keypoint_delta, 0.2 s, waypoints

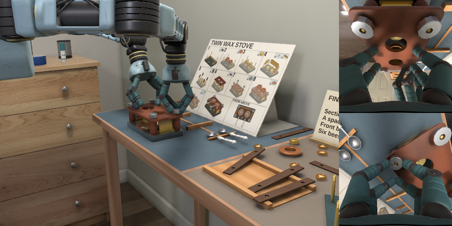R 15 274 1041, -1 100 0, -100 0 5, 18, tips 18 -16 131, 19 18 131, -19 6 127, -19 -5 127. L -71 267 1090, 23 88 -42, 88 0 48, 60, tips 19 38 131, 19 -39 131, -19 -38 131, -19 38 131. Base. Camera 1179, -1 27 96, 100 3 0

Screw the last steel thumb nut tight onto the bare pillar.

R506501500483499495515499507t500517493i500476489m500489494r500511494 L500513500505499503498499497t502501501i500499501m500500500r500500500 B500500500
